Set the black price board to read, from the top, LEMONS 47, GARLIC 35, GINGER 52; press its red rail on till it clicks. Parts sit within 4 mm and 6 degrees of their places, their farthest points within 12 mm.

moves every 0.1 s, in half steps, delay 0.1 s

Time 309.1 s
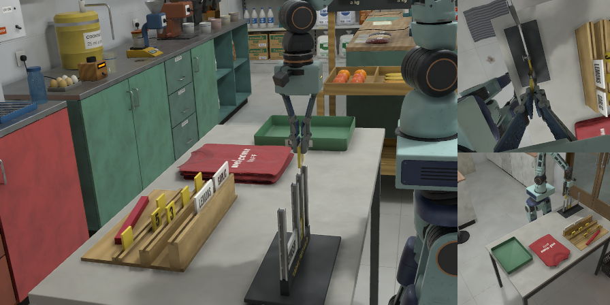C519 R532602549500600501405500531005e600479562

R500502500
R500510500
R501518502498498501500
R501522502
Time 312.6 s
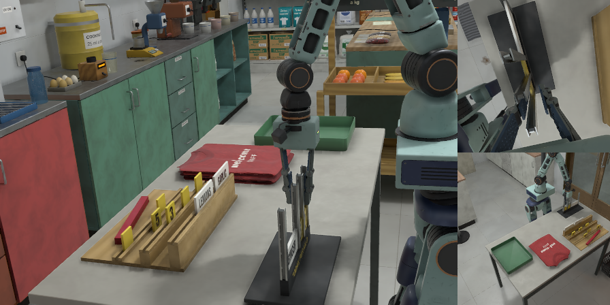C519 R527630551500600500405500531028e573486560

R409480530e465516524
R409484537e461518524
R419488552498500501500
R431490569
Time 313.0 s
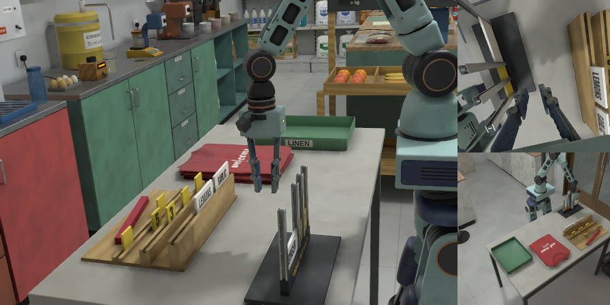C519 R508626560501600499405501531028e564490565

R445494586
R457496597
R464498600501500502500
R462496601
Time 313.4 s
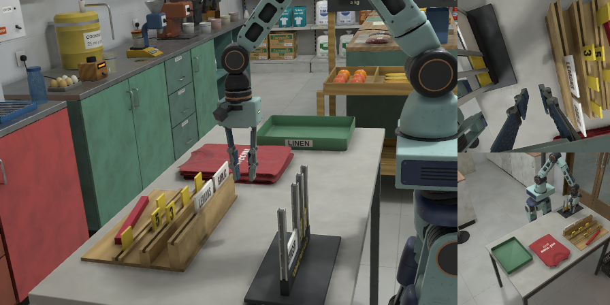C519 R498625580501600499405501531028e559494573

R462498598
R464498600
R462498601
R462502598
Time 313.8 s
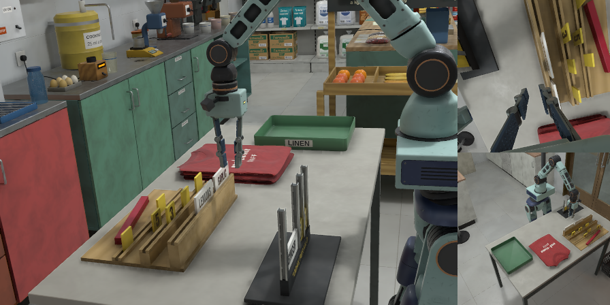C519 R490625602501600499405501530028e554499583

R468514582501500502500
R474526566
R483528543
R491522526
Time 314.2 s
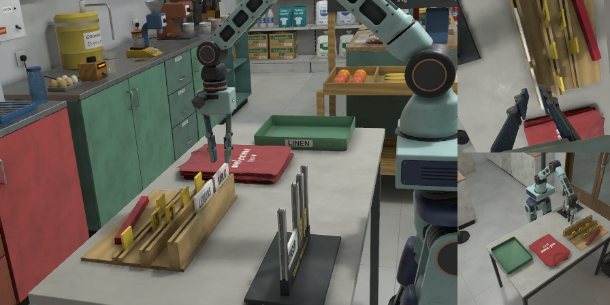C519 R484629617501600499405501530028e549507590

R497510509
R499502503
hold
hold
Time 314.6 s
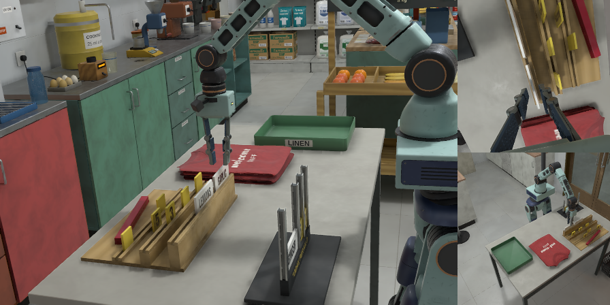C519 R484630619500600500405500530028e548508591

R499510498
R501522497
R501532497e492514510
R502534499
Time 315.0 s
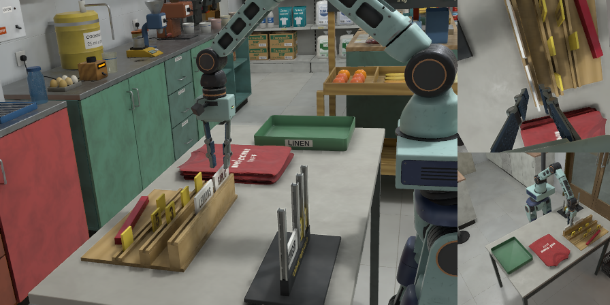C519 R484635618500600500405500530028e547510592

R500528500
R500520500
hold
hold
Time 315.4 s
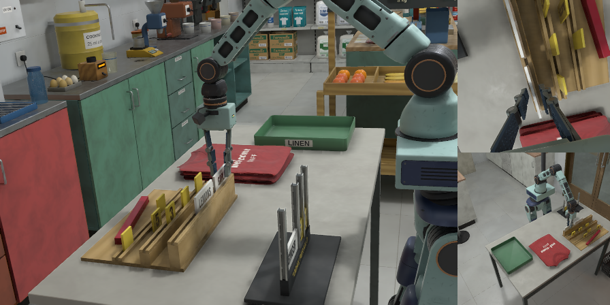C519 R484639618500600500405500530028e545512593

R500500500500498500472
hold
R500500500500500500500
hold
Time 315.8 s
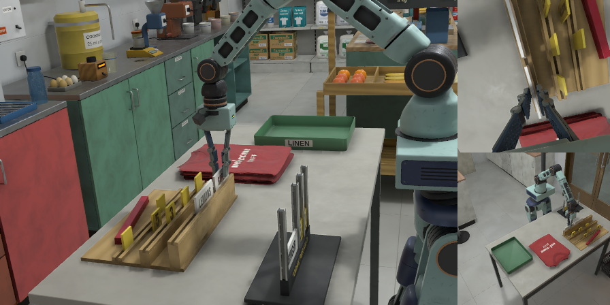C519 R484639618500600500404500530006e545512593

hold
hold
hold
hold
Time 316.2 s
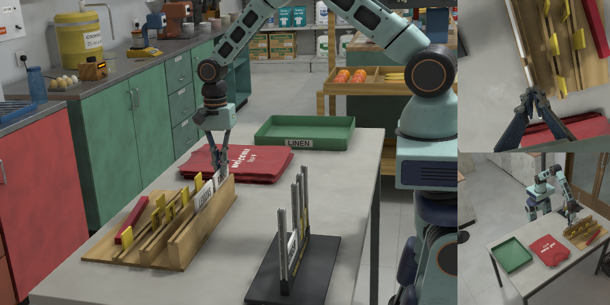C519 R484639618500600500405500530005e545512593

R500484500
R500466500
R500444500
R500430500
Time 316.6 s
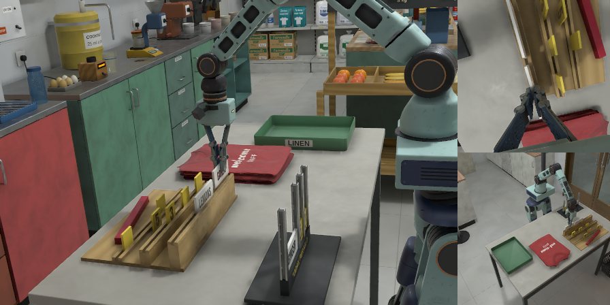C519 R484632618500600500405500530005e548508592

R502420496
R505418487
R515432458
R525450430
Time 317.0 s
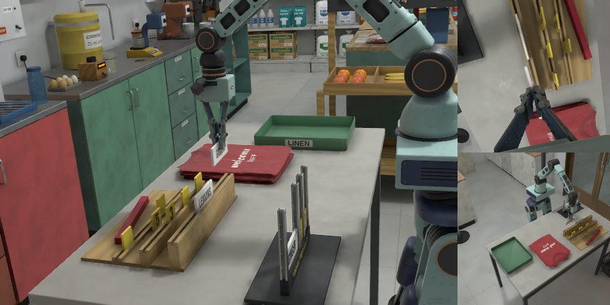C519 R486615614500600500405500530005e555500587

R531468414
R534478407
R534482404
R535482402
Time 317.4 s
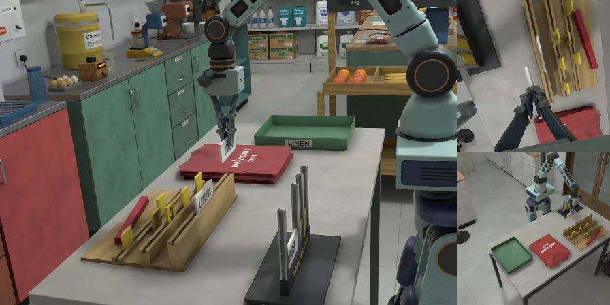C519 R492610594499600500405499530005e564492576

R537482405501500497500
R539482404
R536482403
R534484404
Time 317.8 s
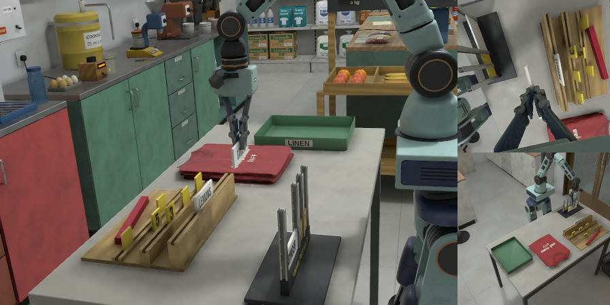C519 R500606573500600501405500530005e572486568

R536484403
R536482403
R536484403
R534488404
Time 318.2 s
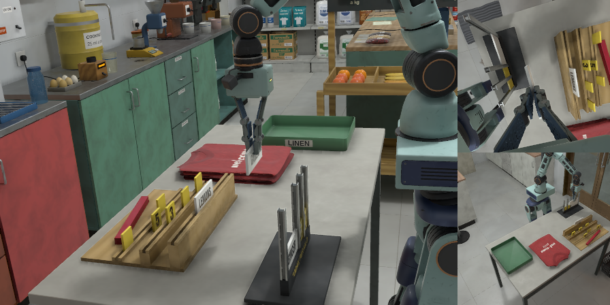C519 R508602552500600501405500530005e580483562

R534494407
R535496409
R535500409
R533502410
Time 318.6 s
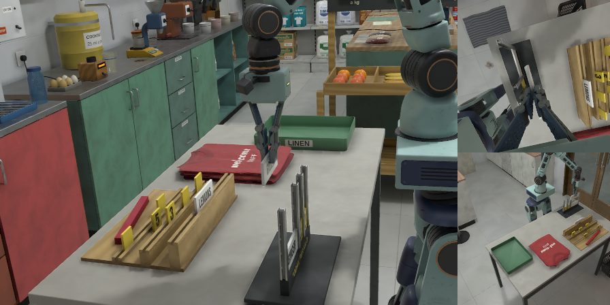C519 R515601531500600501405500530005e583483558

R530504419499500498500
R526502432
R518502452
R512502468
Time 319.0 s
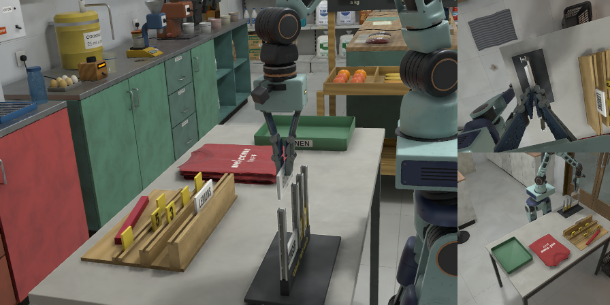C519 R520602516500600501405500530005e582483554

R504500485
hold
hold
hold
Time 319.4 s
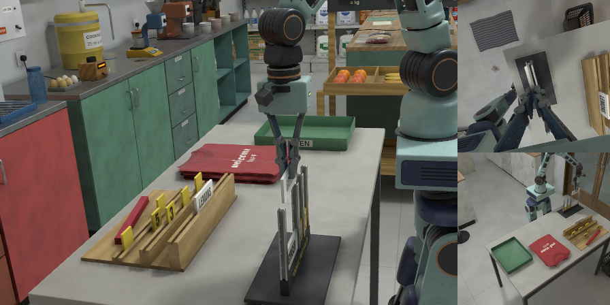C519 R521602515500600500405500530005e582483553

R498508501
R495516503
R497520502501500502500e485504503
R499522503
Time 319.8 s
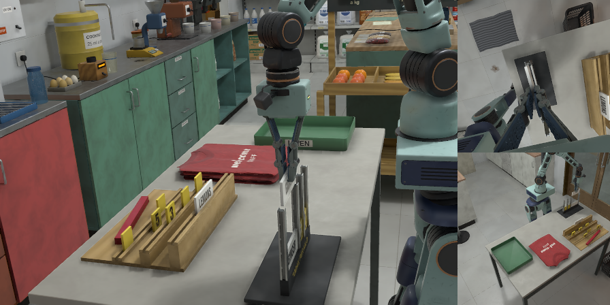C519 R520605515500600500405500530005e580484553

R501528502
R500536500
R497546499
R500554500
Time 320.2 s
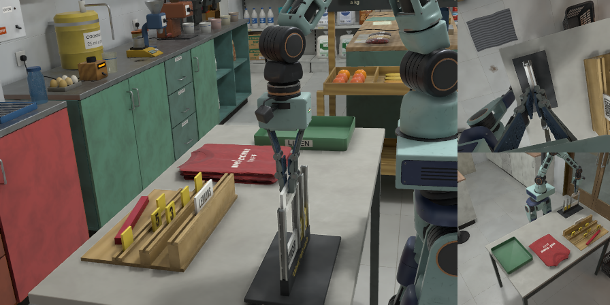C519 R520613515500600501405500530005e575486552

R500558500498500501500
R500558500
R498552501
R501546502
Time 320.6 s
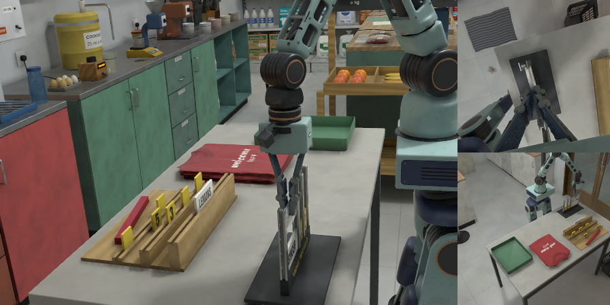C519 R520625515499600500405499530005e568490549

R500534500
R500522500
R500510500
hold
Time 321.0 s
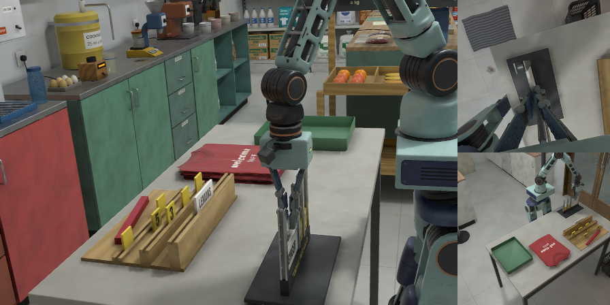C519 R520631515499600500405499530005e564492547

hold
R500500500500500500522
hold
hold
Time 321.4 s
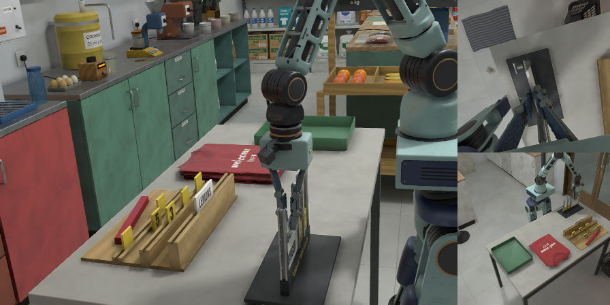C519 R520631515499600500405499530020e564492547

hold
hold
hold
R500484500
R498466501
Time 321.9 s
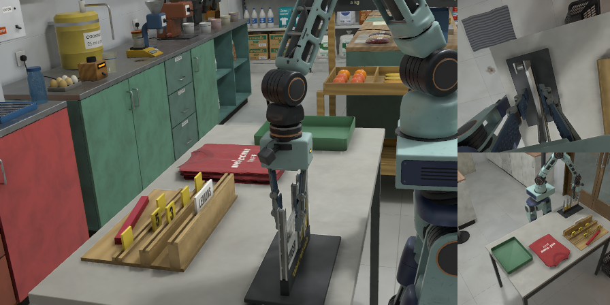C519 R520631515499600500405499530028e565491548

R492448503
R480438506
R452448515
R426466523
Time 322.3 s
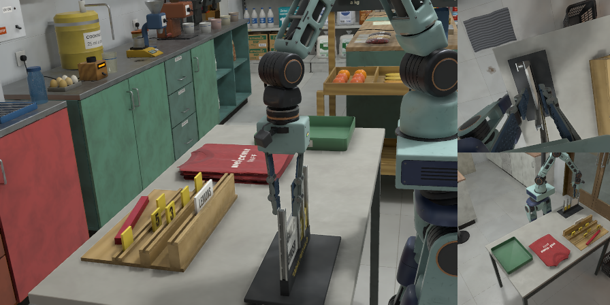C519 R517619516499600500405499530028e570488551

R413480528
R410486532
R413496542
R418506553e452528523
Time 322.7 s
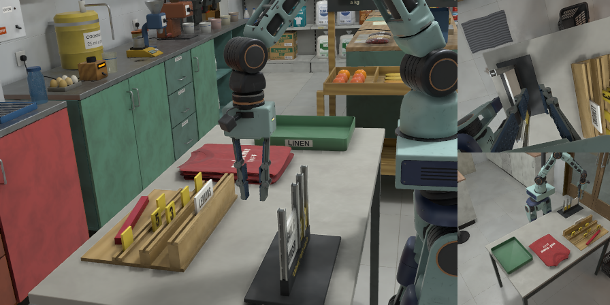C519 R498614523500600500405500530028e561493553

R427516567e455528530
R432522575
R437528579
R437530579
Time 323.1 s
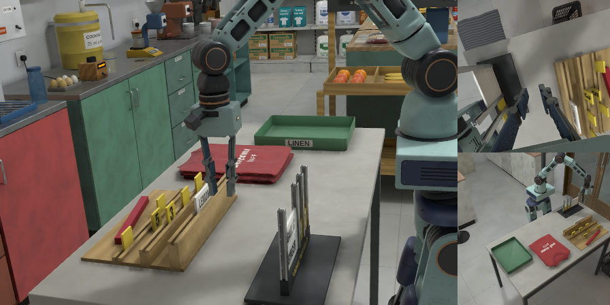C519 R483618538500600500405500530028e551500560

R437528581
R438528580
R439528578
R439528578
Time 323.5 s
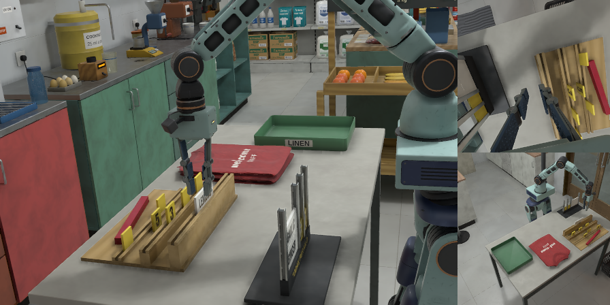C519 R470625556500600500405500530028e541509567

R437530579
R439532578498500501500
R448536566
R462538550
